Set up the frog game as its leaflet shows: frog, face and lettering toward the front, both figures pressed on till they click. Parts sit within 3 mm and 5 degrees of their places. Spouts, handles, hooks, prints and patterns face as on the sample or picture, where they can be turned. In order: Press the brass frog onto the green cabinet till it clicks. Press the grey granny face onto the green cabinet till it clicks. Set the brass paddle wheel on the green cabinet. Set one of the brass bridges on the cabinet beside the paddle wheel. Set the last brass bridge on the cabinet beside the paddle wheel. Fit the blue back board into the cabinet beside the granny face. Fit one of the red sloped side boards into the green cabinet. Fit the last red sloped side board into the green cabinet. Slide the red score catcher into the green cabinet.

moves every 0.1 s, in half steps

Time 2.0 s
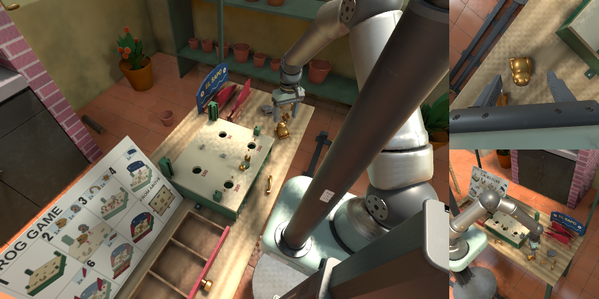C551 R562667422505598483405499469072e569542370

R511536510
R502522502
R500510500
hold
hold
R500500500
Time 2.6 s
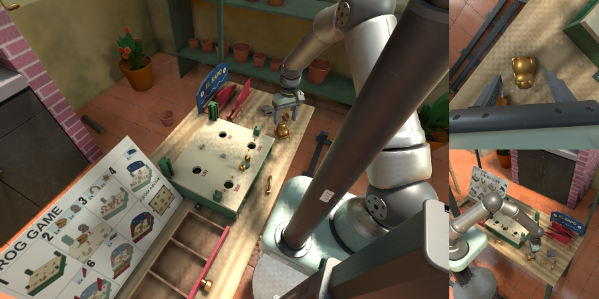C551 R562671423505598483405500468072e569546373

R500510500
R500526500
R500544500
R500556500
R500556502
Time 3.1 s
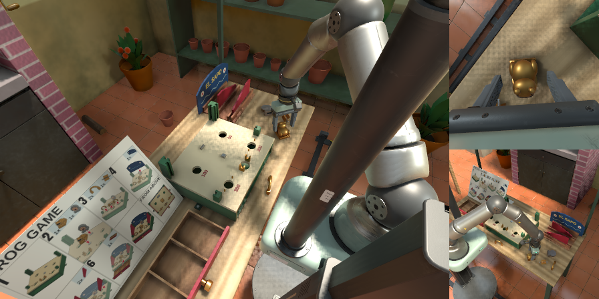C551 R563681423505598483405500468072e568551377

R500546502
R500532500
R500520500
R500510500
hold
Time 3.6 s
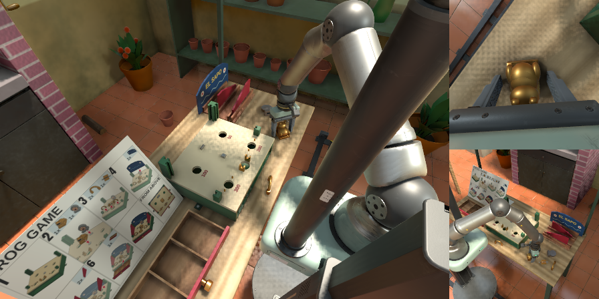C551 R563688423505598483405500468072e567557381

hold
R500500500500498500460
R500500500500498500460
R500500500500500500460
R500502500500500500490
R500502500500500500490
R500502500500500500490
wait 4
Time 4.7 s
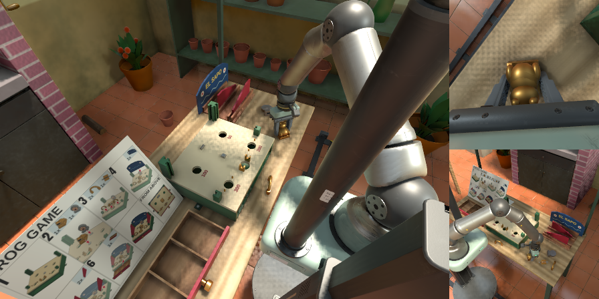C551 R563688423505598483405500467048e568557381

R500484500
R500460500500502500500
R500422500500512500500
R498392500500524500500
R491374495500540500500
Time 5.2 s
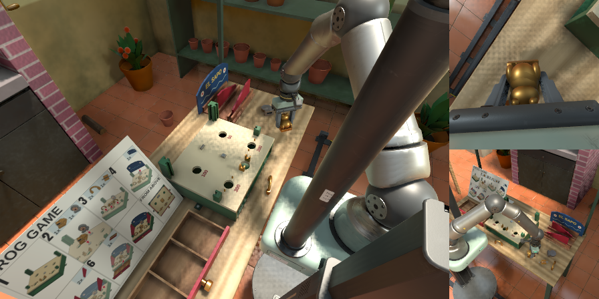C551 R562673423504598483403500476048e569547374

R478372485500554500500e493430432
R456394470500566500500
R432422452500572500500
R414458436498574500500
R403482428498576500500
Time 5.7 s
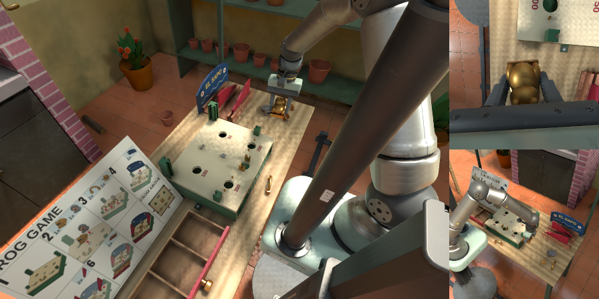C551 R548648412493599484408500538048e564531355

R397496426500574500500
R397498424500574500500
R397498424500574500500
R399498428500576500500
R399496426500576502500
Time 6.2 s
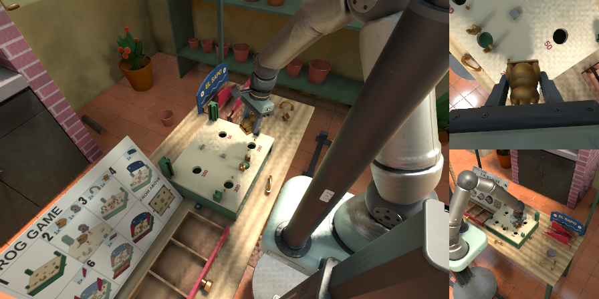C551 R519648392485599493456500590048e554525338

R403498428500576502500
R417498440500576500500
R437500455500574500500
R463512473500568502500e461508458
R483528488500558500500e459516476
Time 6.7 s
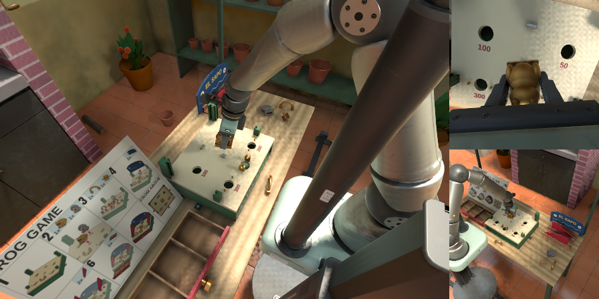C551 R499649377483598505525500597048e544525324

R494548497500542500500e460524501
R500560502500528500500
R502550502500514500500
R502532500
R502514498
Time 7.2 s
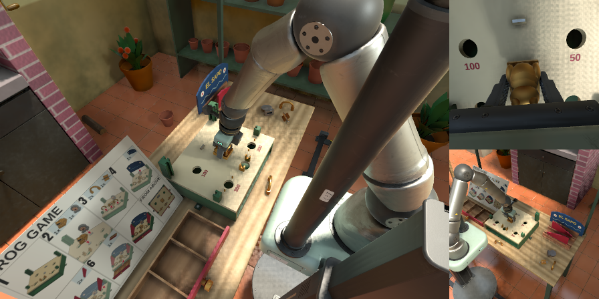C551 R498662377485598508547500588048e535531327

hold
hold
hold
R500500500
R500504500
R500508500500500502500
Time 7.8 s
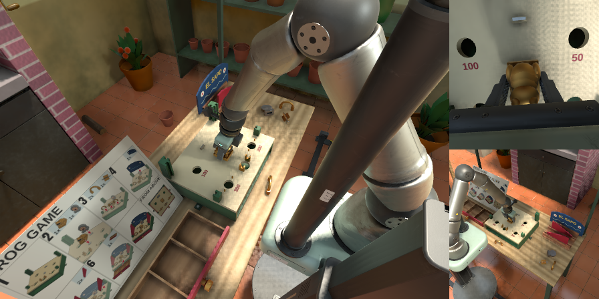C551 R498663377485598508547500588048e535531327

R500510500
R500510500
R500508498
R502508500
R502508500
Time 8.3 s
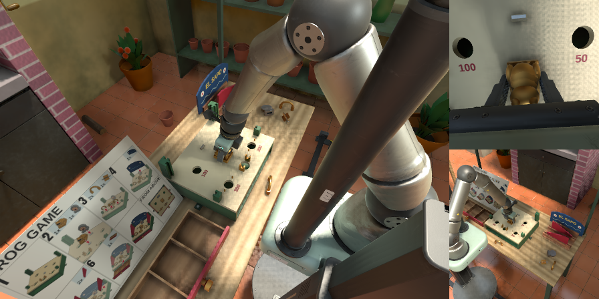C551 R499666377484598508547500588048e534533330

R500508500
R500512500
R500516500
R500520500
R500524500
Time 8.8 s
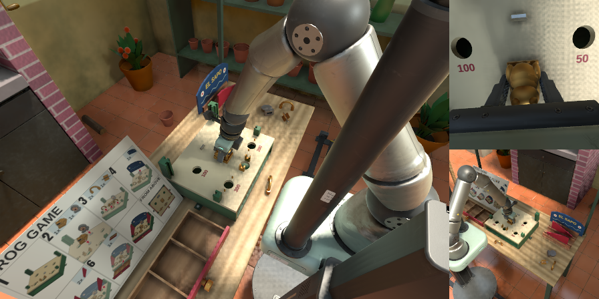C551 R498667377484598508547500588048e534533330

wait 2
R500518500
R500512500
R500506500
R500502500500500500518
R500500500
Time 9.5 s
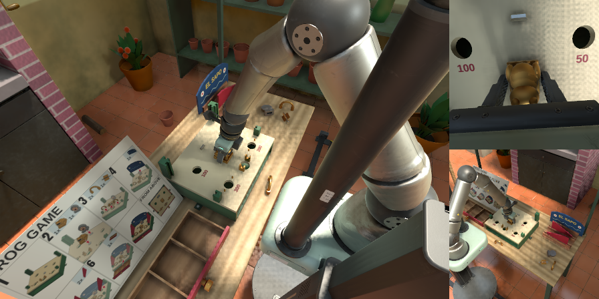C551 R498667377484598509547500588066e534533330

hold
hold
R500496500
R500482500
R500462500
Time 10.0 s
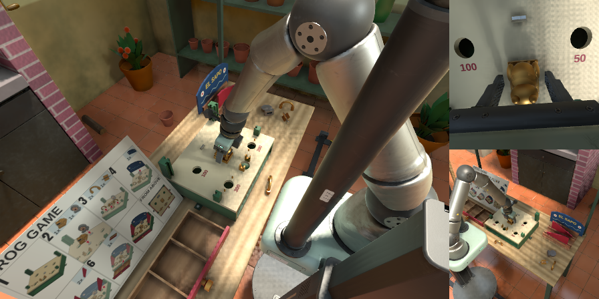C551 R498664377484598508547500588066e535532329

R502432500
R506412501
R524424505
R549450513
R584476523
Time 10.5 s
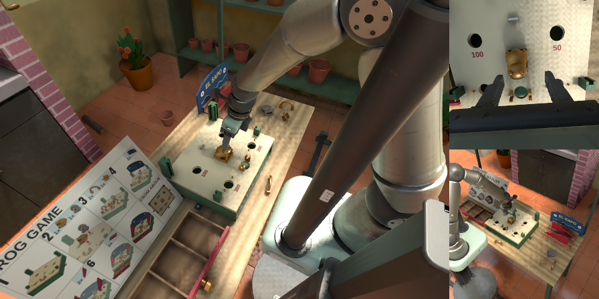C551 R506646379484598508547500588066e546523320

R613492529e567476525
R627498533e569480527
R631496534
R631496534
R631498534
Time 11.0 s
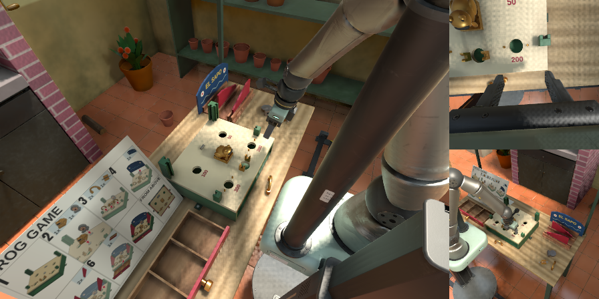C551 R542645388483598509547500588066e564518326

R625498531
R613498527
R582498521
R550500515
R523500507
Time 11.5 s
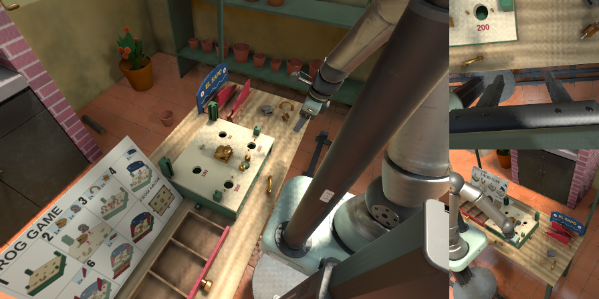C551 R565644394483598508547500588066e572517331

hold
R500500500
hold
hold
B500500505
B500500514
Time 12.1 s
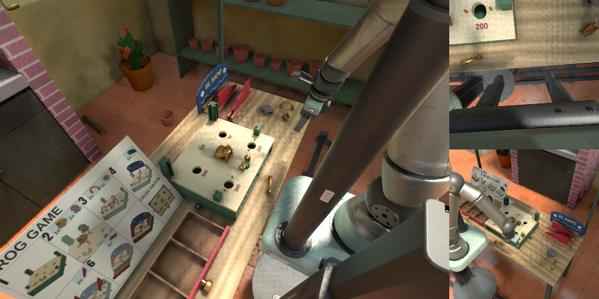C551 R565644394484598508546500589066e572517331

B500500524
B500500533
B500500542
B500500550
B500500558
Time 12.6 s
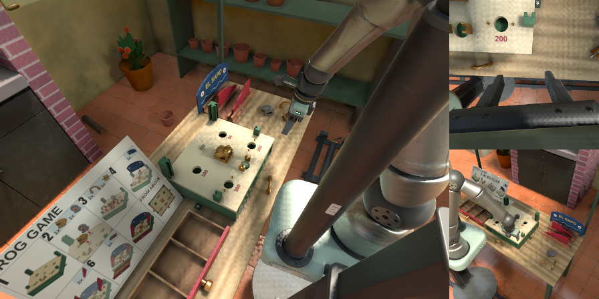C551 R551644390483598506533500594066e567517329

B500500564
B500500569
B500500572
B500500576
B500500578
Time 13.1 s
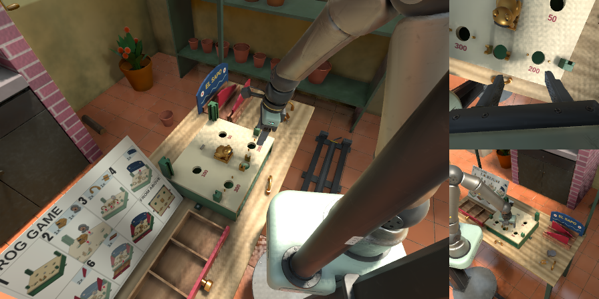C551 R526644378482598501507500600066e558517323

B500500579
B500500577
B500500575
B500500572
B500500568
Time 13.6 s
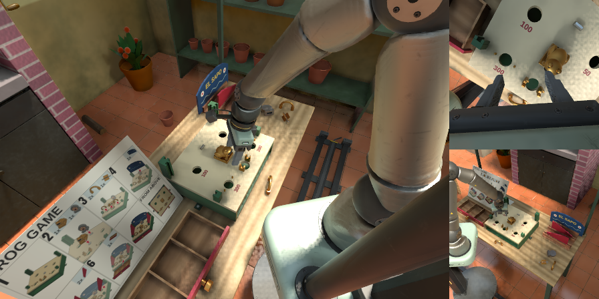C551 R504644358482598496477500597066e550517314

B500500562
B500500556
B500500549
B500500541
B500500531
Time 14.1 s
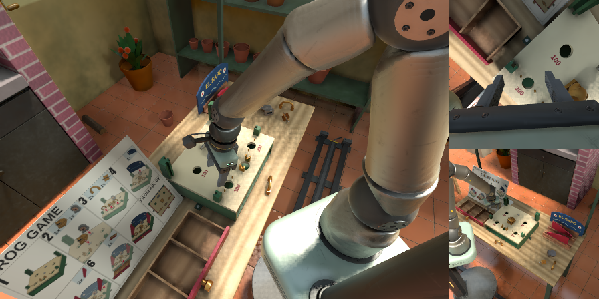C551 R492644341484598493459500591066e546517307

B500500522
B500500513
B501499504
B505493499
B511483499
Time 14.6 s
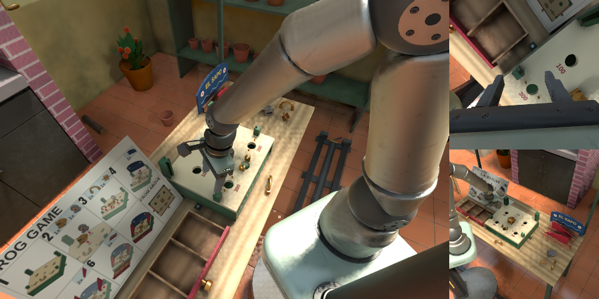C551 R490644337484598492454500589066e546517307

B518473500
B525465500
B529459500
B532453500
B535450500
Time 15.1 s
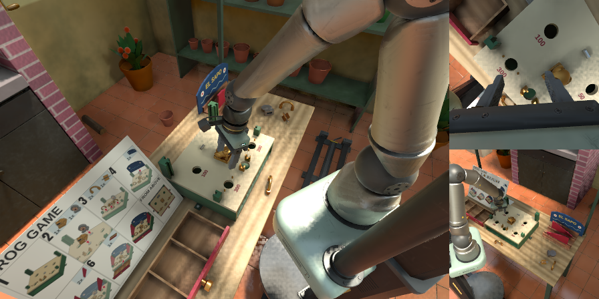C551 R502644359484598492454500589066e558517328

B536448500
B535448500
B534451500
B532455500
B528460500
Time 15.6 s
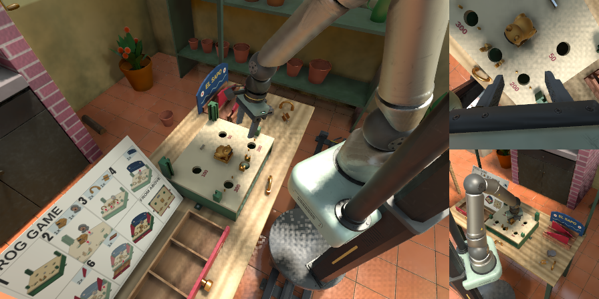C551 R518644389484598491454500589066e574517359

B522467500
B516476500
B511486500
hold
hold
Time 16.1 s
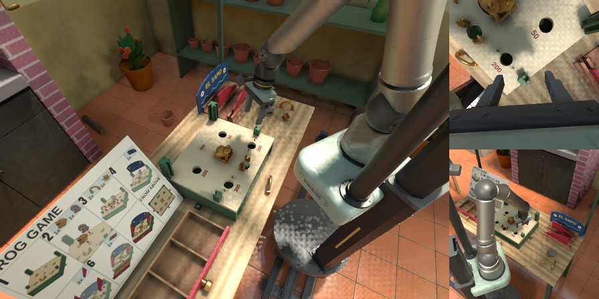C551 R525644402484598491454500589066e580517371

hold
hold
hold
hold
hold
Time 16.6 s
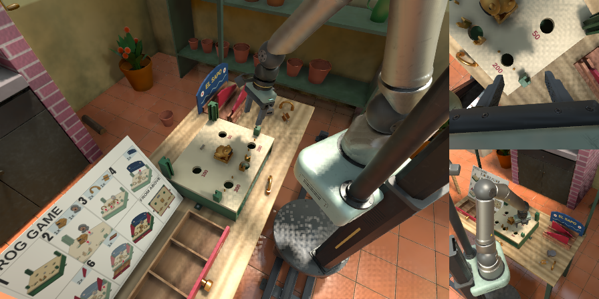C551 R524644401484598491454500589066e580517371

R504504513497494504506
R510512528495488507500
R517522553490478513500
R525528572485466518500
R531534587481458524500
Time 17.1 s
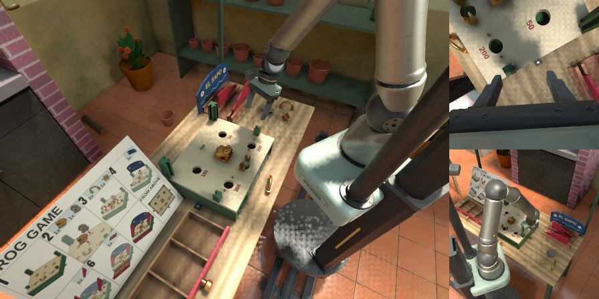C551 R529649415476595478436502577072e576520382

R534536591474450527500
R538536596471446524500
R539536598469446522500
R544538597465444520500
R545538597462444515500
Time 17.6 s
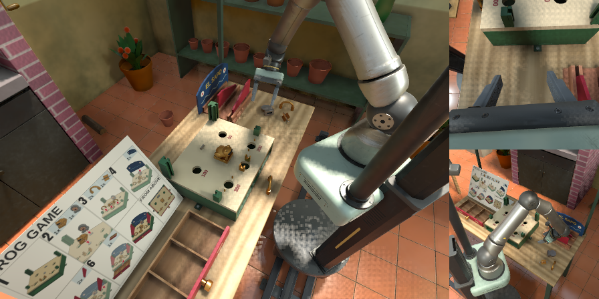C551 R540660441479576438406502534072e566541419

R546534595462446509500
R543532588465450505500e491638598
R537538570469460502500e492630574
R526542548476468501500
R513534524486480500500
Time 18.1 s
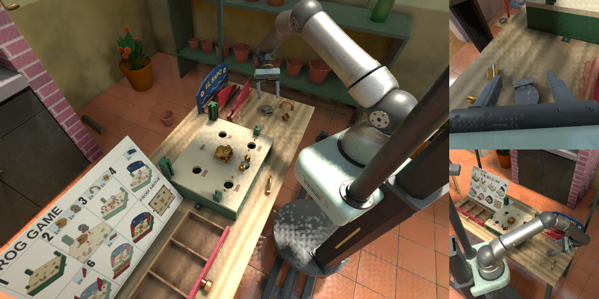C551 R550670461506554416400502494072e564577444

R503526506494490499500
R500514500
hold
hold
hold
hold
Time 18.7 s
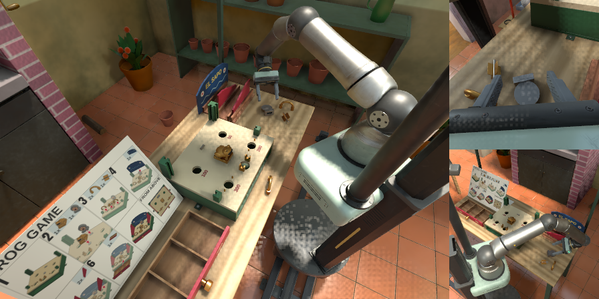C551 R550673461508552415400502492072e564582445

R500510500
R500522500
R500536500
R500546500
R500544500
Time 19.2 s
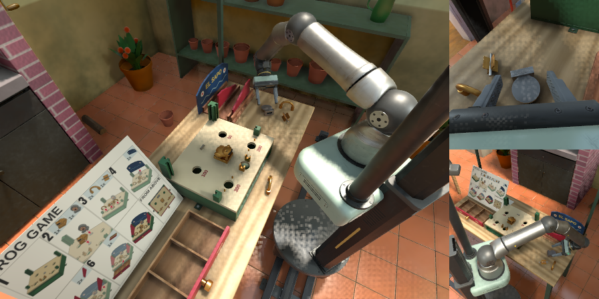C551 R550680461508552415400502492072e564588447

R500536502
R500526500
R500518500
hold
R500502500
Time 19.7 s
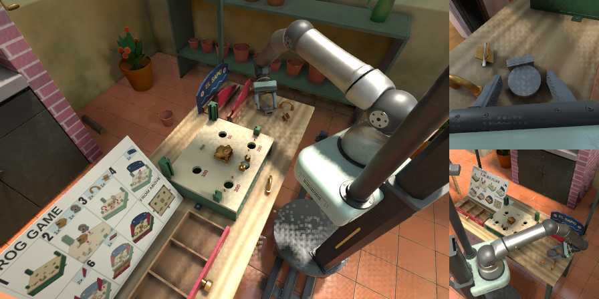C551 R550686461508553415400502492072e564594448

R500500500500500500460
R500502500500500500460
R500502500500500500460
R500502500500500500490
R500502500500500500490
R500502500500500500490
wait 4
R500484500
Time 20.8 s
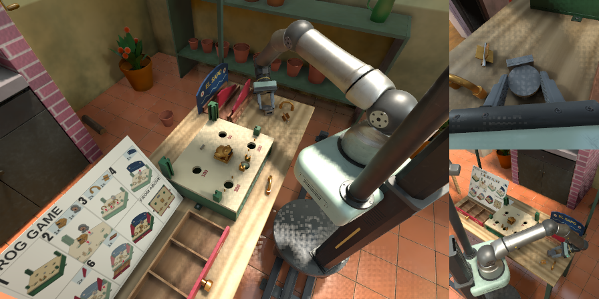C551 R550686461508553415400502492051e564594448

R500462500
R500426500502494500500
R502398500506488503500
R504380503510478503500
R506374503512466504500e487402448
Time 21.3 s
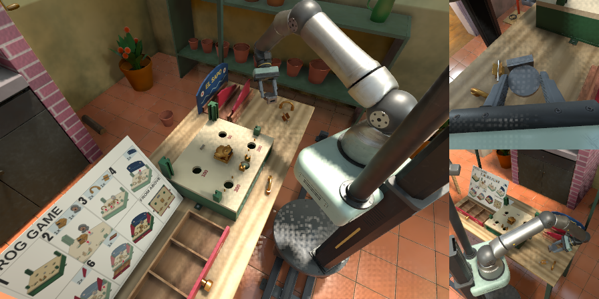C551 R551665462515557419402501483051e563574442

R500380498515454506500e482404435
R493396491519446511500e486406427
R484430484520436517500e486416423
R475464478521428521500
R462488471519426525500
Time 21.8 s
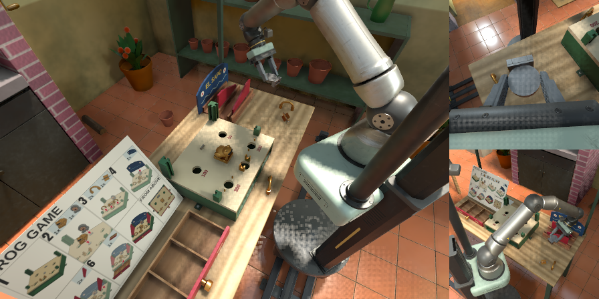C551 R548642458544574449426497433051e560550422

R451500461517426526500
R442504452512426530500
R435502445508426531500
R431502444504426533500
R427502440498426532500
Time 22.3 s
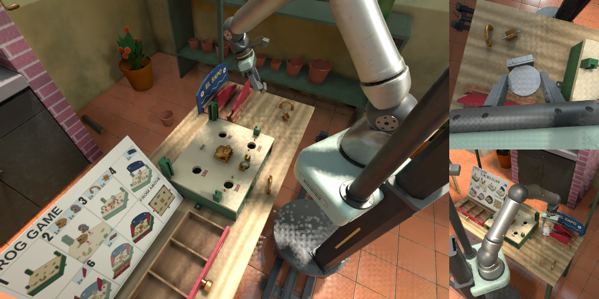C551 R531642445541591490490493401051e562535403

R428502438492428531500
R428502436488428531500
R430500436484426528500
R430500434482426526500
R429500430477428523500
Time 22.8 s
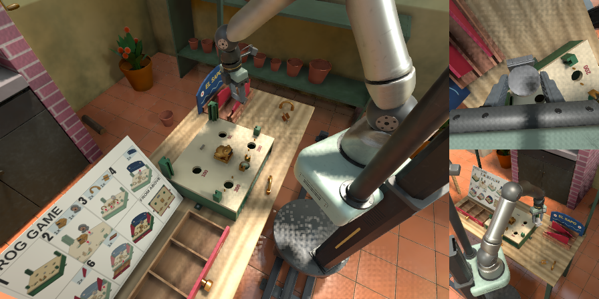C551 R511643427516599499560489421051e567529398

R431500428473426519500
R433500428472426516500
R435498429470426512500e474528527
R437498429467426508500
R437500427466426501500
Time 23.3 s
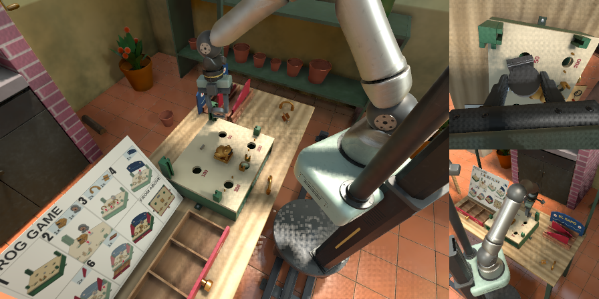C551 R493643406510597480598486485051e561536405

R445498432468428498500
R450498437469426494500
R459496446469426490500
R467498457472428486500
R480498469478436483500
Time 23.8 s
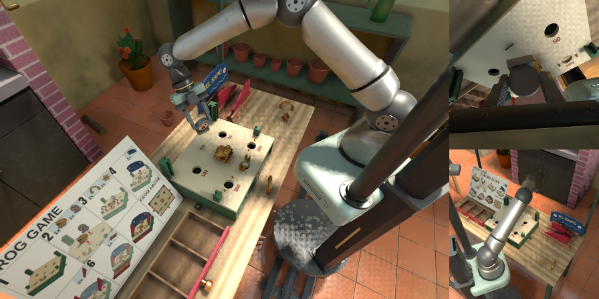C551 R480642390538587468581485556051e542558408

R487500480482444481500
R493510489486454484500
R501526496489464488500
R502546500493474491500
R502560502497484494500
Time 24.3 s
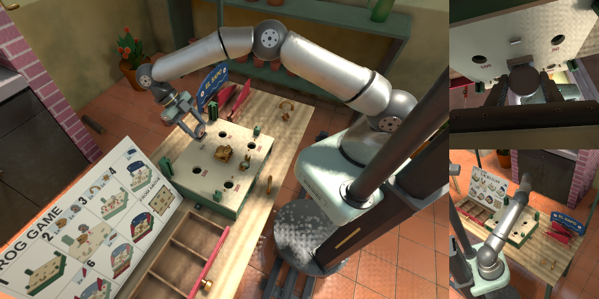C551 R478648388560577478550485586051e529576402

R502552502500492498500
R502532500
R500516500500500500500
hold
hold
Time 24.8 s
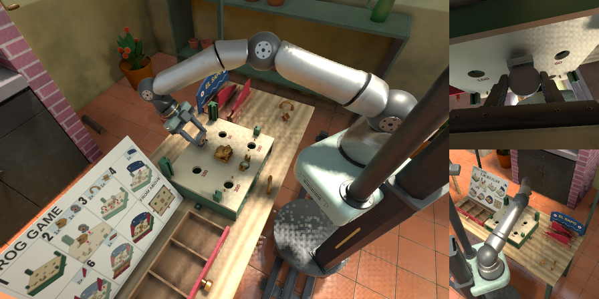C551 R478656388562576480546485587051e527582401

hold
hold
hold
R500502498
R498506498
R498508498
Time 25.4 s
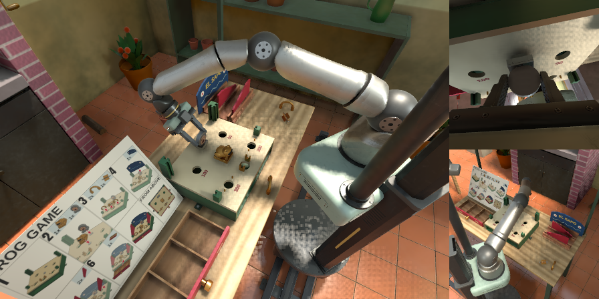C551 R478657388562576480546485587051e527582401

R500508500
R502510500
R500510500
R500510500
R500510500
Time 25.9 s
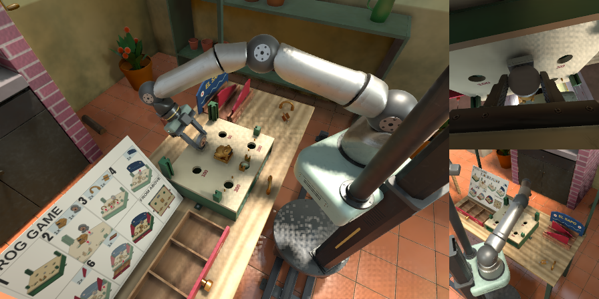C551 R478659387562576480546485587051e527584401

R500510500
R500514500
R500520500
R500524500
R500524500502500502500
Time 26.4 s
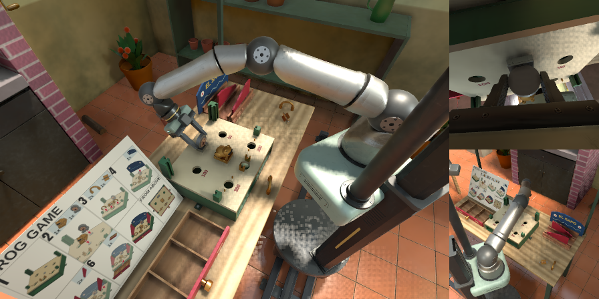C551 R478660387563575480546485587051e526585401

hold
hold
R500530500
R500534500
R500534500
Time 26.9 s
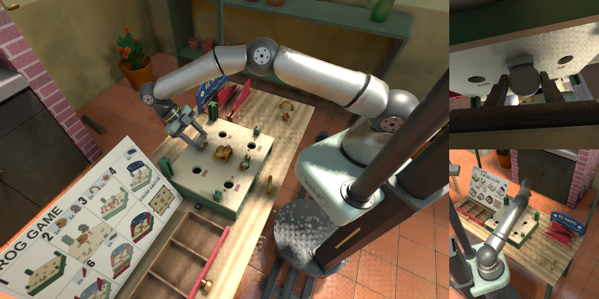C551 R478660387563575480546485587051e526585401

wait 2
R498526502
R498518502
R498510502
R498502500501500504518
R498500500
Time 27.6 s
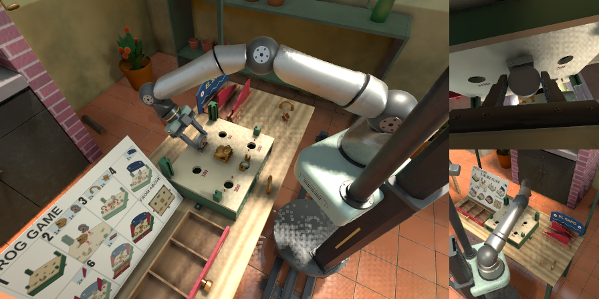C551 R478660387563575480546485587068e526585401

R500498500502500502500
hold
R500498502
R500484502
R500464500
